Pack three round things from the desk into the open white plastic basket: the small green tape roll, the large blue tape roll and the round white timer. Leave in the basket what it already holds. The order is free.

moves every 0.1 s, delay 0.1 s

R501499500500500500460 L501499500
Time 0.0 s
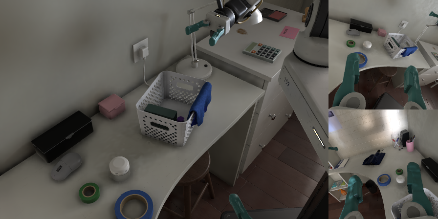C543 R522604439431512429428499569072e614543480 L519618314454527584584483551072e579539297

R497503492502501498460
R490508481504502494460
R482513469507502491500
R477517462510503489500
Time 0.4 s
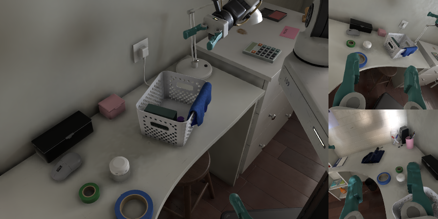C543 R517607432431521430429501570070e609543481 L519618314454527584584483551072e579539297

R479517462510504489460
R483514469508504490475
R487511475507503491500e482523514
R489511474506502491500e471504500
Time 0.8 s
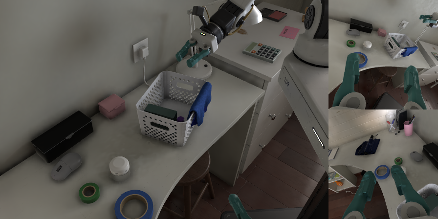C543 R509614417433539437433502574026e600550486 L519618314454528584584483551072e579538297

R487513469507502490500e450466468
R481516465509503489500
R476516462511504488500
R474517458512505488500
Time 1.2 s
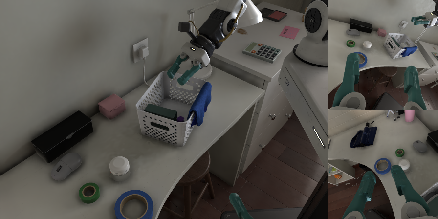C543 R502621405438554444435504576026e578537469 L519618314454528584584483552072e579539298

R475517456512505487500
R475517455512505487500
R475516455512504486500
R475516455512504486500
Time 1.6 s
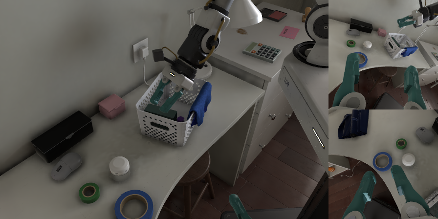C543 R491629387447573457440503580026e561532440 L519618314454527584584483552072e579538298

R475516455512504487500e477514437
R476516456512505487500e475524452
R478515461511505489500e474531468
R481513467509504490500e475535477 L501499502
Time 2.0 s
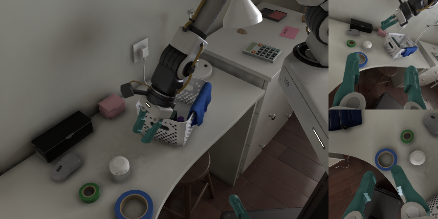C543 R482636368461588472444502583026e551541421 L519618314454527584584483552072e579538298

R486509477507503493500e482529483
R493503490e492515490
R499499498
hold
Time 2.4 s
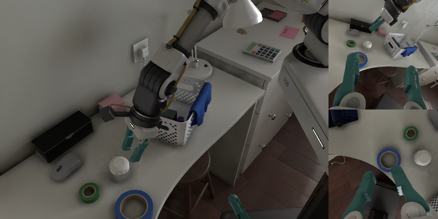C543 R478639362466592478446500584026e547549416 L519618314454527584584483551072e579538298

hold
hold
hold
hold
R501498502
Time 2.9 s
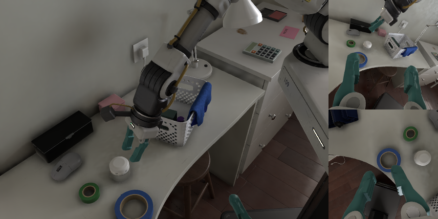C543 R478639362466591478446500584026e547548416 L519618314454527584584483551072e579538298

hold
hold
hold
R501500501
R501502501 L501502501
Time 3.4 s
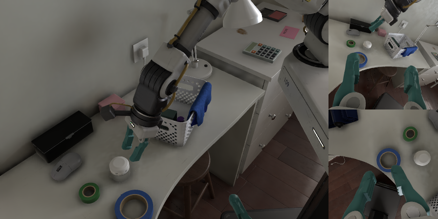C543 R478639362466591478447500584026e547548416 L519618314454527584584483551072e579538298

R501507501e499509500 L501507501e499508500
R501512501e500515500 L501512501e500515500
R501518501e500521501 L501517501e501520501
R501521501e499523500 L501522501e499523499
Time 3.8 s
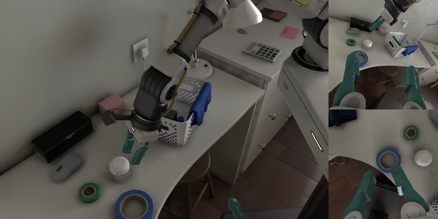C543 R478644362466591478446500584026e547553416 L519623314454527584584483551072e579543297

R501526501e498525499 L501527501e497526497
R501525501e498524499 L501525501e498525498
R501522501e499523500 L501521501e499522500
R502520501e500522500 L501520501e500522500
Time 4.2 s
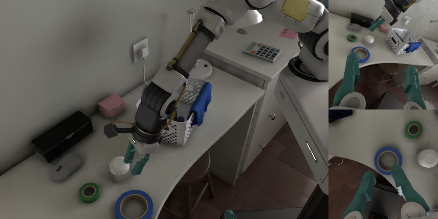C543 R478655362466591478447500585026e546563416 L519634314454527584584483551072e578553297

R501520502e500523500 L502520502e500522500
R501522501e499524500 L501522501e500523500
R501522501e499524500 L501522501e499523500
R501521501e500523500 L501521501e499523500
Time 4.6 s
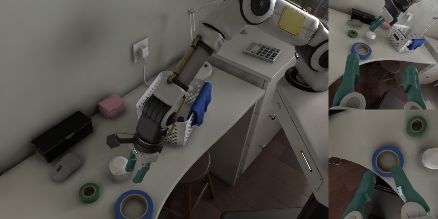C543 R478663362466591478447500585026e546572416 L519642314454527584584483551072e578562297

R501521501e500523500 L501521501e500523500
R501521501e499523500 L501521501e500523500
R501521501e499524500 L501521501e499523500
R501521501e499523500 L501521501e499523500
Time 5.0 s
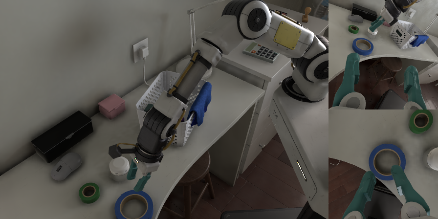C543 R478674362466591478447500584026e546581416 L519653314454527584584483551072e578572297

R501520501e500523500 L501520501e500522500
R501521501e500523500 L501521501e500523500
R501521501e500523500 L501521501e500523500
R501522501e499524500 L501522501e499523499
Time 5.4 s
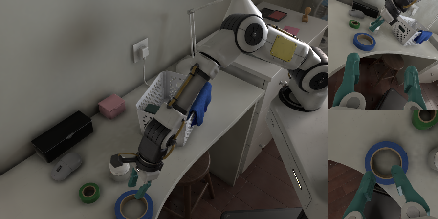C543 R478681362466591478446500584026e546590416 L519661314454527584584483551072e578581297

R501521501e499523500 L501521501e499522500
R501519501e500522500 L501519501e500521501
R501516501e501521501 L501515501e502519502
R501511501e501516501 L501511501e502515502
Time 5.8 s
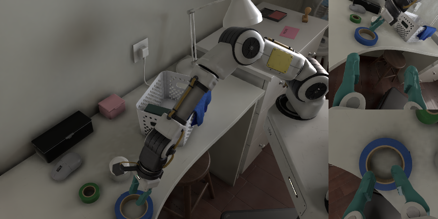C543 R478690363466591478447500584026e546599416 L519669314454527584584483551072e579589297

hold
hold
hold
R501501501
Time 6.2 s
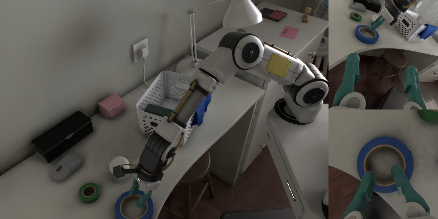C543 R478691363465591478446500584026e547601416 L519670314454527584584483551072e579591298

hold
hold
R497510498
R493521496
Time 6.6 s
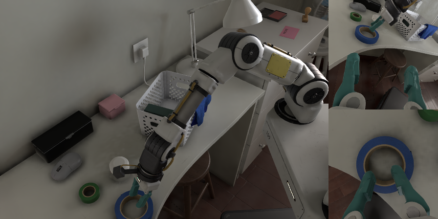C543 R478692362466591478447500584026e546602416 L519670314454527584584483551072e579591297

R493525496
R496521498500500500527
R499513499
R500506501
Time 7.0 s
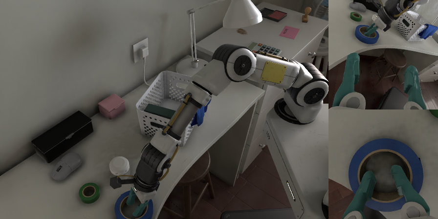C543 R475701361466592479446500584026e543609413 L519670314454527584584483551072e579591298

R500501501
hold
hold
hold
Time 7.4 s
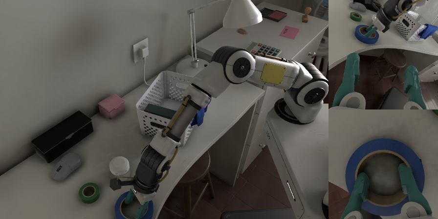C543 R475702361466592479446500584048e543609413 L519670314454527584584483551072e579591297

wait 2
R501486501499503500500
R500473502499507500500
R502464510500512501500
R505464520500516500500
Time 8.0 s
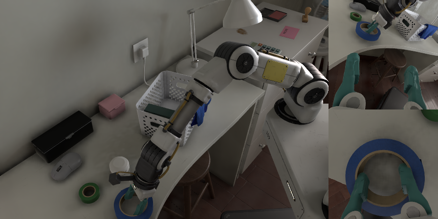C543 R475691363463591482457500590048e546603414 L519670314454527584584483551072e579591297

R509466530500518500500
R510468536500519500500
R511470540500520500500
R512472541500521499500
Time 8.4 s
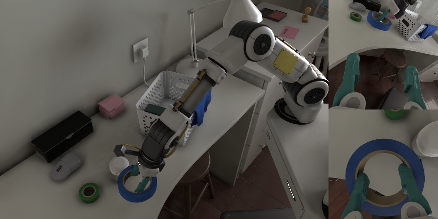C543 R479679377459591492483501598048e555590417 L519670314454527584584483551072e579591297

R512473541500520499500
R512473541500520499500
R512474542501520500500
R513476543501520500500
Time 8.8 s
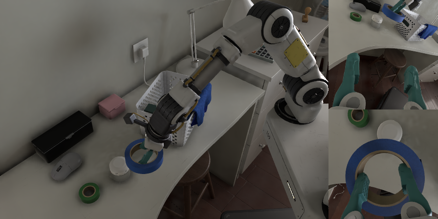C543 R484668394459591504510500599048e565581421 L519670314454527584584483551072e579591297

R513479544500520499500
R513482546500520499500
R514485547500521499500
R515487548500521500500
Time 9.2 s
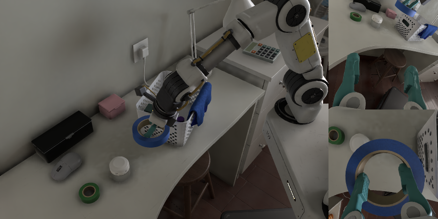C543 R488662409461591513534501594048e573576424 L519670314454527584584483551072e579591297

R515490550500521500500
R516493551501520499500
R516497552501520499500
R516499553500520500500
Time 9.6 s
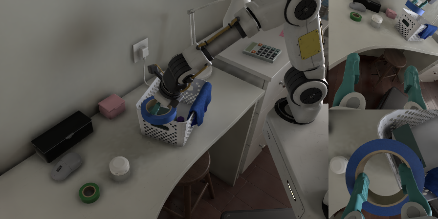C543 R494660429467591524559501581048e579573427 L519670314454527584584483551072e579591297

R517499553500520500500
R517499553500520499500
R517499551501520499500
R516499549501519500500
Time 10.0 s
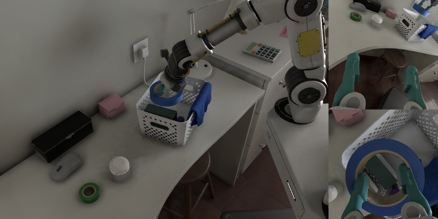C543 R500660450475592532579500561048e581572430 L519670314454527584584483551072e579591297

R514499543500517500500
R512499535500514500500
R507499521500508500500
hold
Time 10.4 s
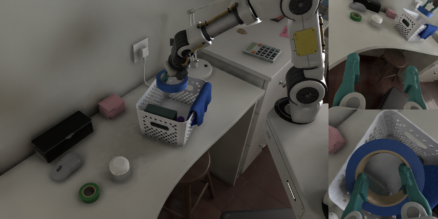C543 R504660465482592536589501545048e581573432 L519670314454527584584483551072e579591297

R501499501
R501499500501500500500
hold
hold
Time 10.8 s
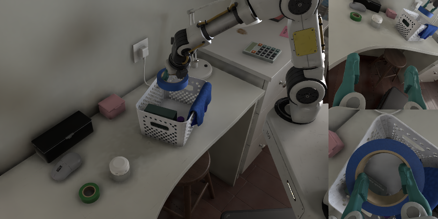C543 R504660465482591536589500545048e580573432 L519670314454527584584483551072e579591297

hold
hold
hold
R502499499
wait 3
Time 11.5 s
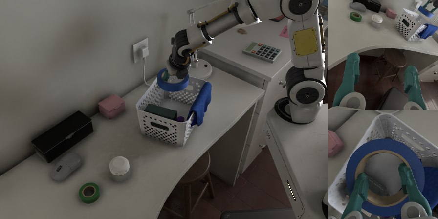C543 R505660465482591536589500545048e581573432 L519670314454527584584483551072e579591297

R502510508
R504523514
R505535513
R504541508
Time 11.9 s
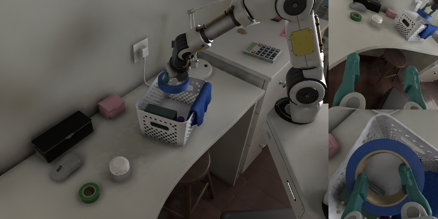C543 R505668468482591536590500545048e576574434 L519670314454527584584483551072e579591297

R502544503
R501545501
R502542500
R502537499
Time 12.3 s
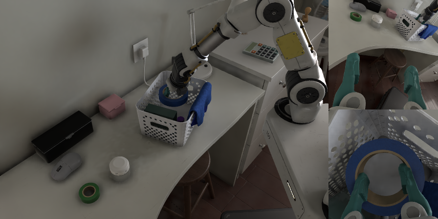C543 R506686469482591536590500544048e565581435 L519670314454527584584483552072e579591297

R501531499
R501526500
R501521500
R501516500500500500490
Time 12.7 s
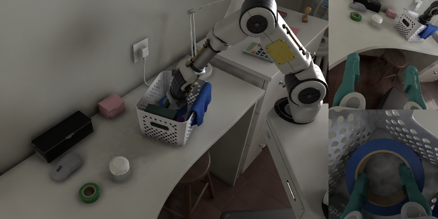C543 R506698469482591536590500545048e558587434 L519670314454527584584483551072e579591297

R501510500500500500490
R501504500500500500490
hold
R501500500500500501488
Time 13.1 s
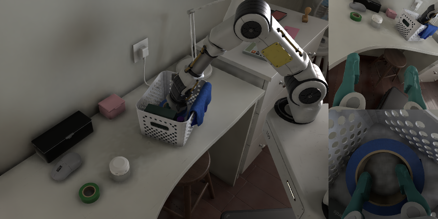C543 R506701469482591536590500545038e556588433 L519670314454527584584483551072e579591297

hold
hold
R501499500
hold
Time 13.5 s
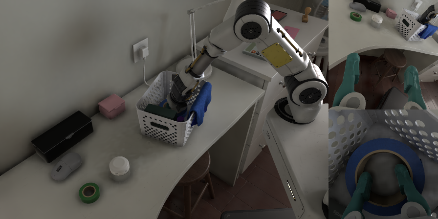C543 R506701469481591536590500545026e556588433 L519670314454527584584483551072e579591297

hold
hold
R499485497500498500500
R497470494500495500500
R496457491500493500500
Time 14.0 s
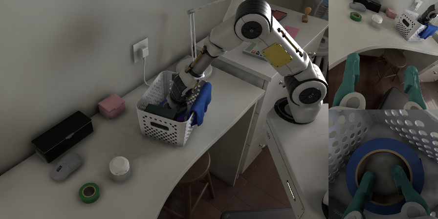C543 R505695468480591536588500547026e560585433 L519670314454527584584483551072e579591297

R494452489500492500500
R492449485500490500500
R489449481500488501540
R485453474500484501540
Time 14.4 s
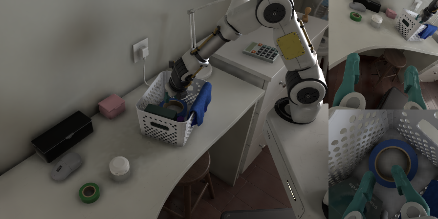C543 R502678463476591534582501557026e573576434 L519670314454527584584483551072e579591297

R483459470500482501540
R482466467500481500540
R481472465500480501538
R481479464500480501500
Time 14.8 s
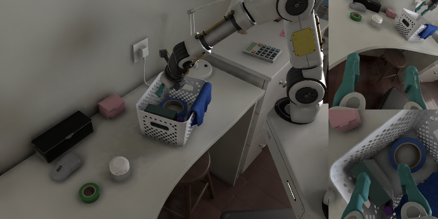C543 R495662450467591527565501576071e579573432 L519670314454527584584483551072e579591297

R480483464500481501500
R480489463500481501500
R480494463500480501500
R481501462500480501500
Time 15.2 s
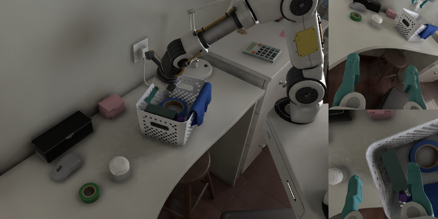C543 R487657435460590518543501590072e577574431 L519670314454527584584483551072e579591297

R480508462500481502500
R480516461500481502500e477513506
R480523460500480502500e472517507
R480530462500481502500
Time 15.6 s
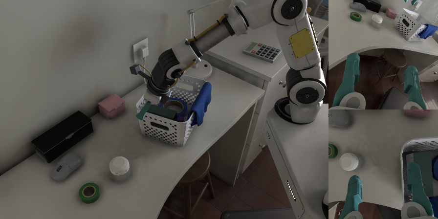C543 R479661419456589507516501599072e568579433 L519670314454527584584483551072e579591297

R481535462500482501500
R482536463500483501500
R483535465499483502500
R485531470499485502500
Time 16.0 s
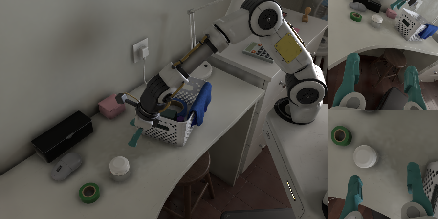C543 R470677402455589494488500599072e555589431 L519670314454527584584483552072e579591298

R488525475500488502500
R493515485500493501500
hold
L501499501
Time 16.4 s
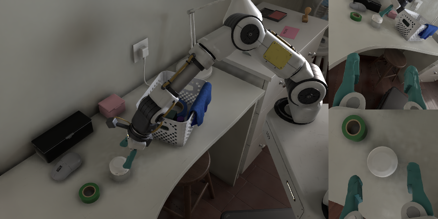C543 R466684395455589489477500597072e549595430 L519670314454527584584483551072e579591298

hold
hold
hold
R498507500499500504500
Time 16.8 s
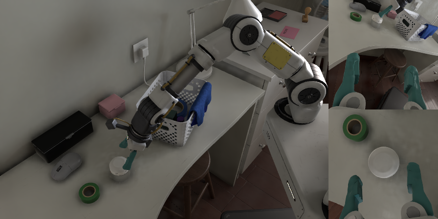C543 R467684395455588489477500597072e549595430 L519670314454527584584483551072e579591297

R494514499498500507500
R491519498499500506500
R490520498
R491518498
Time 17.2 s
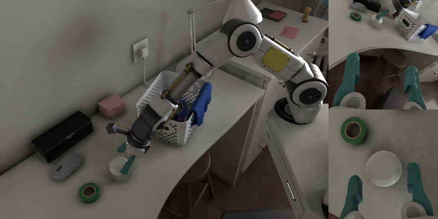C543 R462692394449585488477500597072e547599426 L519670314454527584584483551072e579591298

R493514499500500501460
R496509500500500501460
R498504500499500501460
hold
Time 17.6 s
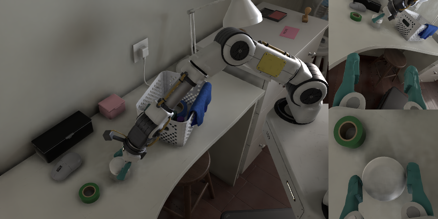C543 R461695393448585488477500597063e544603425 L519670314454527584584483551072e579591298

R501500501500500500490
R501500501500500500490
R501500501500500500490
hold
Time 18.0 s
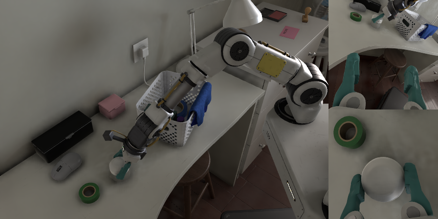C543 R461695393448585488477500597062e544603425 L519670314454527584584483551072e579591297

hold
hold
hold
R501487501500504500500
R502473503500508500500
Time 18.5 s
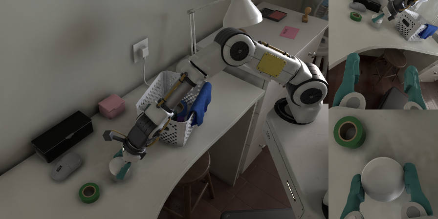C543 R461694394448585489479500598062e545602425 L519670314454527584584483551072e579591297

R506462510500512500500
R512460519500516500500
R515461526500519500500
R517464530500520500500e524474495
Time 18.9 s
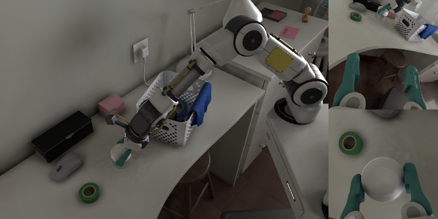C543 R464679400447585499499500600062e553591424 L519670314454527584584483551072e579591297

R518466532500521499500
R519467532500521499500
R520469533500521500500
R520471535500521500500
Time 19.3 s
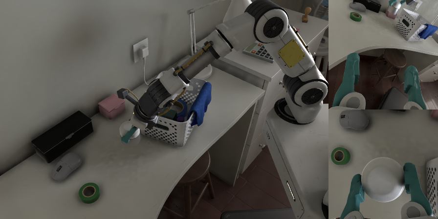C543 R472665414449585516531501595062e563582424 L519670314454527584584483551072e579591298

R521473536500521500500
R522476537500521499500
R523480538501521499500
R524483540501521499500
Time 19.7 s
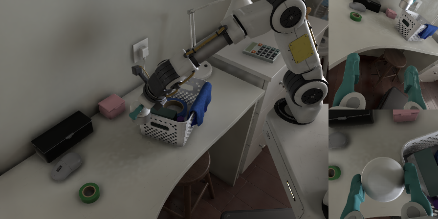C543 R480657427455585528554500584062e572577425 L519670314454527584584483551072e579591297

R526487542500521500500
R527491544500521500500
R528494545500521500500
R528496546500521500500
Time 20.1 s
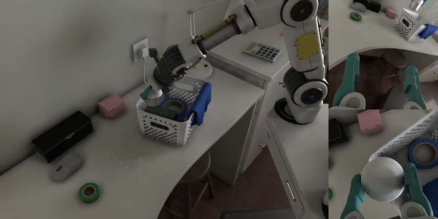C543 R490654444465585539575501566062e578574427 L519670314454527584584483551072e579591297

R528498545500521500500
R528499544500520499500
R525499539501517499500
R521499532501514500500
